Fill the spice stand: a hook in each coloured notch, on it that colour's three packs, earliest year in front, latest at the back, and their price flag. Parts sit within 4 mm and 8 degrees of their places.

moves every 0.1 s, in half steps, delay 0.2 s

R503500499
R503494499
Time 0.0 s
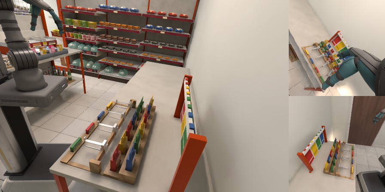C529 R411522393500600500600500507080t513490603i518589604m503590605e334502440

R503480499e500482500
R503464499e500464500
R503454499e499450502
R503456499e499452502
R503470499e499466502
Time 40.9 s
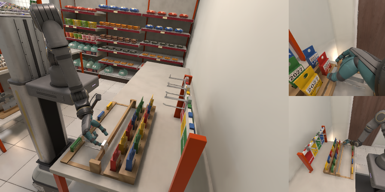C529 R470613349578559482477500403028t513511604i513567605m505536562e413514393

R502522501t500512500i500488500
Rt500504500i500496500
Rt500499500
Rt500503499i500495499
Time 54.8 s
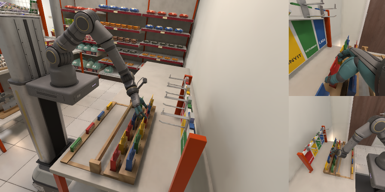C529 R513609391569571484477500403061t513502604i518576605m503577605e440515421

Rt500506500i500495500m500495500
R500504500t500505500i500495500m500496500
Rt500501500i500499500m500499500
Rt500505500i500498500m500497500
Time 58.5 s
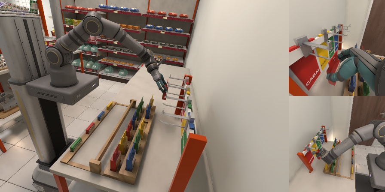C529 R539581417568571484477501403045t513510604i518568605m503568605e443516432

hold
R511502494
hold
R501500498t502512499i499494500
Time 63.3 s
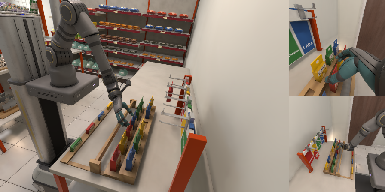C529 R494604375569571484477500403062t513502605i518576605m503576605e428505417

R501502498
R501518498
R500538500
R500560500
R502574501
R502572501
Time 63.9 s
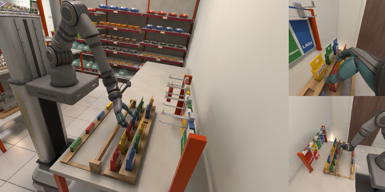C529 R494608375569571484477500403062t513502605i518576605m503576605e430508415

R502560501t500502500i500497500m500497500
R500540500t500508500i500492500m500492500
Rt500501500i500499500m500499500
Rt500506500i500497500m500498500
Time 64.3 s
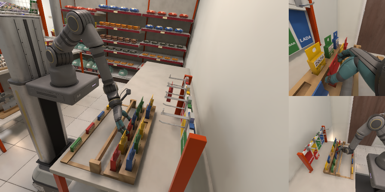C529 R494618375569571484477500403059t513503605i518575605m503575605e436515412

Rt500502500i500496500m500496500
Rt500503500
Rt500503500i500495500m500495500
R500500500t500501500i500499500m500500499
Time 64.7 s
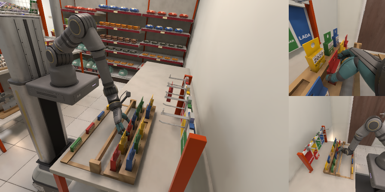C529 R494620375569571484477500403049t513508605i518570605m503570605e437516411

Rt500505500i500498500m500499500
Rt500510499i500495499m500498499
Rt500511499i500494500m500497500
Rt500511499i500492500m500495500
Rt500511499
Ri500492499m500495499
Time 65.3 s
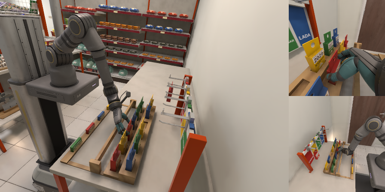C529 R494620375569571484477500403046t513510605i518568605m503569605e437516411

Rt501511499m500495499
hold
hold
R498478499
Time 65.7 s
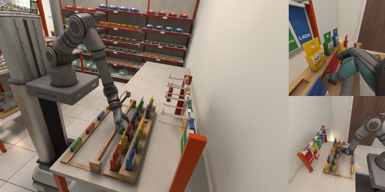C529 R494620375569571484477500403045t513510605i518567605m503568605e437516411

R499450497
R499412497
R501384498
R503362499
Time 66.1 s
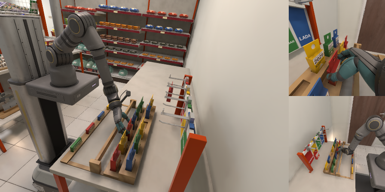C529 R494616375569571484477500403045t513510605i518567605m503568605e434512413

R507352505
R520356524
R539370547
R563406578500500500500
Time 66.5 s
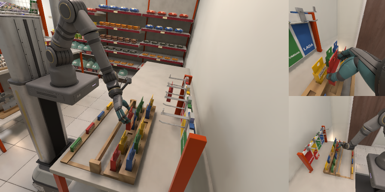C529 R494596375569571484477500403045t513510605i518567605m503568605e421500422

R580442600
R591474616e541518511
R595490622
R596498624
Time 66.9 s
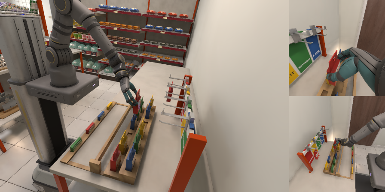C529 R504581386569571484477500403045t513510605i518567605m503568605e419498428

R596500624
R595500622
R591500609
R581500581
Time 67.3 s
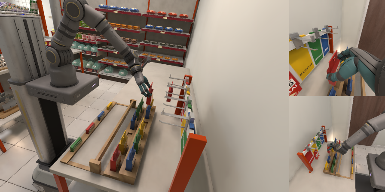C529 R519580405568571484477500403045t513510605i518567605m503568605e431504429

R568500550
R546500525
hold
hold
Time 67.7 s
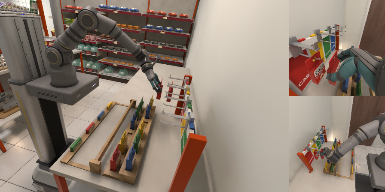C529 R532580417568571484477500403045t513510605i518567605m503568605e439511432

hold
hold
hold
R515498495
R529498493
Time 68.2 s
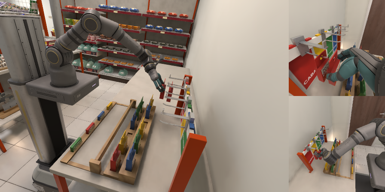C529 R534581418569571484477500403045t513510605i518567605m503568605e440512432

R541502489
R544506488
R541508489
R534506490
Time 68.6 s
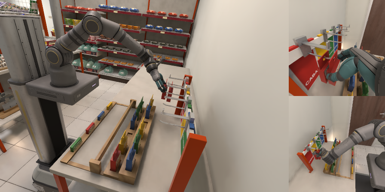C529 R539581417568571484477500403045t513510605i518567605m503568605e443516432

R522504494
hold
hold
R501500498
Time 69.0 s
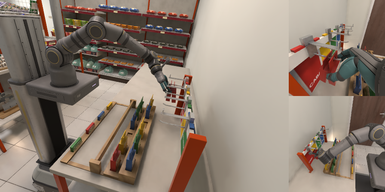C529 R544582416568571484477500403045t513510605i518567605m503568605e446519432

hold
hold
hold
Rt501509499i499494499m500497499
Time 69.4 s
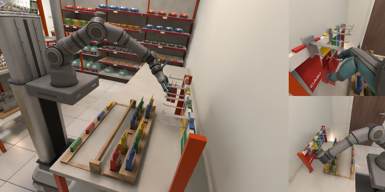C529 R544582416569571484477500403045t513510605i518567605m503568605e446519432

R501500498t500503500i500498500m500499500
Rt500499500i500501500m500501500
Rt500499500i500502500m500502500
Rt500498500i500502500m500502500
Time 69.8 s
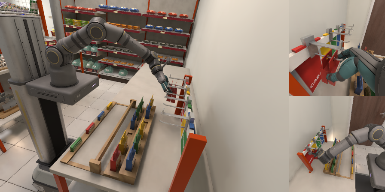C529 R544582416569571484477500403047t513509605i518568605m503568605e446520432

Rt500498500i500502500m500503500
Rt500495500i500506500m500506500
Rt500495500i500507500m500506500
hold
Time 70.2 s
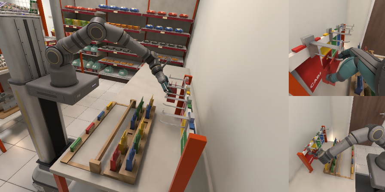C529 R544582416569571484477500403053t513506605i518571605m503572605e446520432

hold
hold
hold
hold
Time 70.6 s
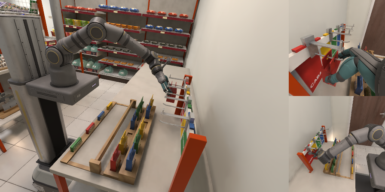C529 R544582416569571484477500403061t513502605i518577605m503576605e446520432

R477492503
R452486506
R424482495
R408482471
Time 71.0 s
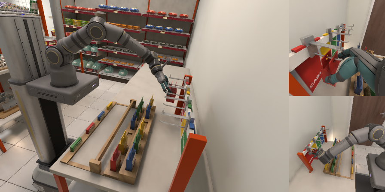C529 R542581416569571484477500403061t513502605i518577605m503576605e445517432

R408494434
R415506398
R422516375
R427520364
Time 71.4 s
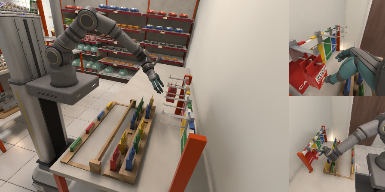C529 R528580409569571484477500403061t513502605i518577605m503576605e435507429

R427520362
R427520362
R427520362
R429520362
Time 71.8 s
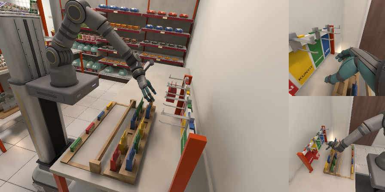C529 R516583389569571484477500403061t513502605i518577605m503576605e427503425

R429522362
R430522361
R430522361
R427522362
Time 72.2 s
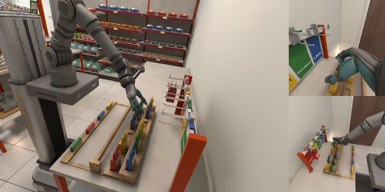C529 R505586368569571484477500403061t513502605i518577605m503576605e423502420

R427526364
R429532369e482520434
R433556390
R442576415
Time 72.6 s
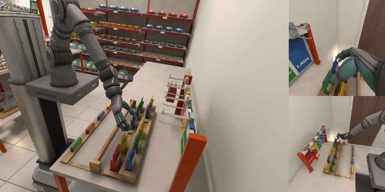C529 R494590347569571484477500403061t513502605i518577605m503576605e420503412

R456582449
R471572475
R484548491
hold
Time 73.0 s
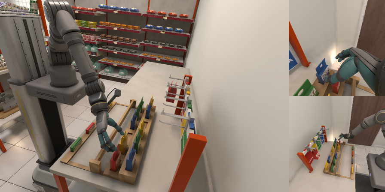C529 R486601336569571484477500403061t513502605i518577605m503576605e419509401

hold
hold
hold
hold
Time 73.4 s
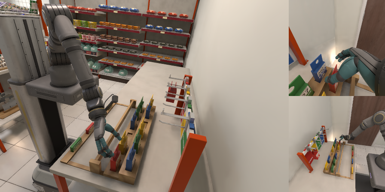C529 R485605336569571484477500403061t513502605i518577605m503576605e419511399

R502518501
R501538503
R501562503
R501574503
R501570503
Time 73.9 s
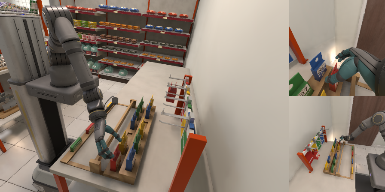C529 R485609336569571484477500403061t513502605i518577605m503576605e421514397

R502558501t500502500i500498500m500497500
R500538500t500508500i500492500m500492500
R500522500t500501500i500499500m500499500
Rt500506500i500497500m500499500
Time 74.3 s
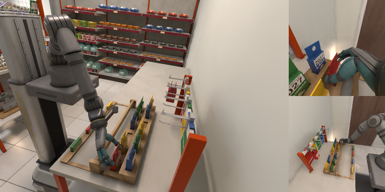C529 R485619336569571484477500403057t513504605i518574605m503573605e423520392

Rt500502500i500497500m500496500
Rt500503500m500495500
Rt500503500i500495500m500495500
Rt500499500i500499500m500499500
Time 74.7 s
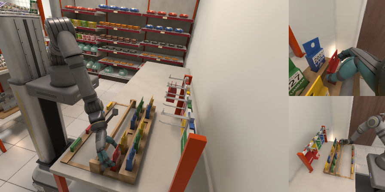C529 R485620336569571484477500403049t513508605i518570605m503569606e424521392

Rt500504500i500498500
Rt500508499i500496499m500498499
Rt500512499i500494499m500497499
Rt500510499m500496499
Rt500511499i500492500m500494499
hold
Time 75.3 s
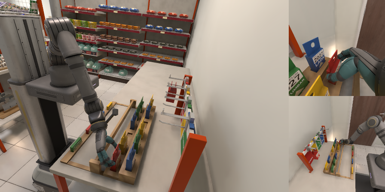C529 R485620336569571484477500403046t513510605i518568605m503569605e424521392

Rt501511499
hold
hold
R499476497
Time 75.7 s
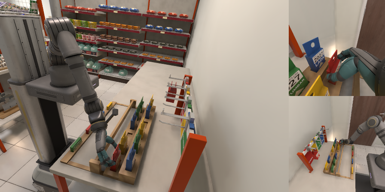C529 R485620336569571484477500403045t513510605i518567606m503568605e424521392

R499450497
R500412496
R501382498
R502360501
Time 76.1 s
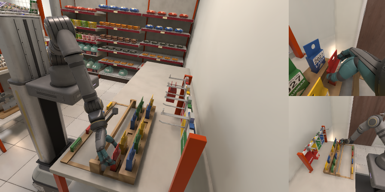C529 R485616336569571484477500403045t513510605i518567606m503568605e422517394

R506350507
R518356529
R532372554
R549408590
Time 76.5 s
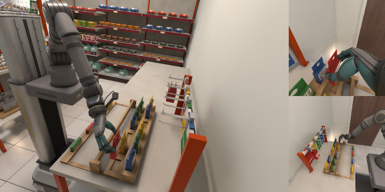C529 R485595336568571484477500403045t513510605i518567606m503568605e417505407

R561442614
R569474632
R571490638e510494539
R572498640
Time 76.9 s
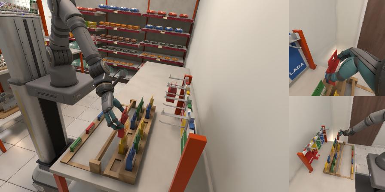C529 R493581349569571484477500403045t513510605i518567606m503568605e417499419

R572500640
R571500642
R571500642
R571500642
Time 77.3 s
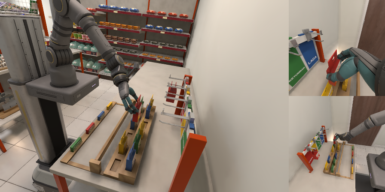C529 R504580371569571484477500403045t513510605i518567606m503568605e420499424

R571502642
R571500642
R572500640
R572500634
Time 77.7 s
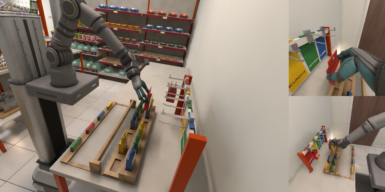C529 R516580392569571484477500403045t513510605i518567606m503568605e427502428

R571500621
R566500592
R557500561
R541500532
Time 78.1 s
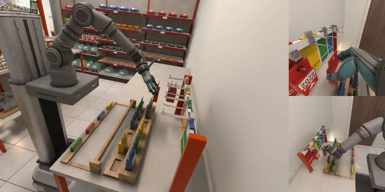C529 R528580412568571484477500403045t513510605i518567606m503568605e436508432

hold
hold
R503498499
hold
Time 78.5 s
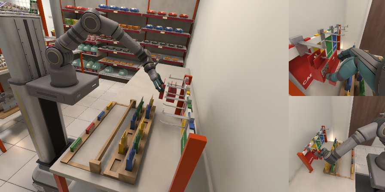C529 R534581418568571484477500403045t513510605i518567606m503568605e440512434

hold
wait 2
R515500495499500497500
R532500491
R545504491499498497500
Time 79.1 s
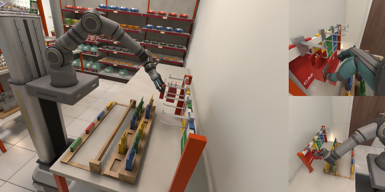C529 R535580418569571484477500403045t513510605i518567606m503568605e440512434

R548506489
R543506490
R539504490
R527502492
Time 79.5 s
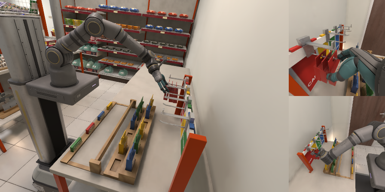C529 R541581417569570484478500403045t513510605i518567606m503568605e444517433

hold
hold
hold
hold
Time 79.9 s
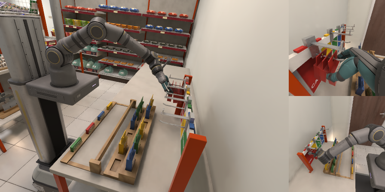C529 R545582416570570484478500403045t513510605i518567606m503568605e446519433

R496500500501500498500
R491500501t501509499i499495499m500497500
R491500501t500503500i500498500m500499500
R494502500t500499500i500501500m500501500
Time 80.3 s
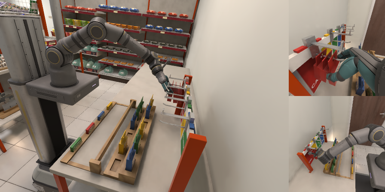C529 R545582416570570484478500403045t513510605i518567606m503568605e446519433

R496502498500502500500t500499500i500501500m500501500
Rt500498500i500502500m500502500
Rt500498500i500502500m500503500
R501498498500500500500t500494500i500506500m500506500
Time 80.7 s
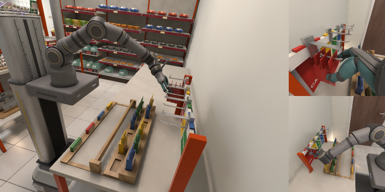C529 R544582416570569484477500403049t513508605i518569605m503569605e446519433

Ri500507500m500506500
Rt500496500
hold
hold
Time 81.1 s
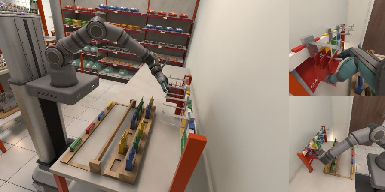C529 R544582416570569484477500403061t513502605i518576606m503576605e446519433

hold
R477492503
R452486506
R426484495
R411492474
R413510438
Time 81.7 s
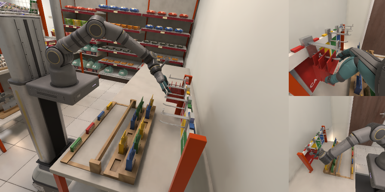C529 R540581417570569484477500403062t513502605i518577606m503576605e442514433

R421528404
R430542382501502503500
R434550373
R437552370
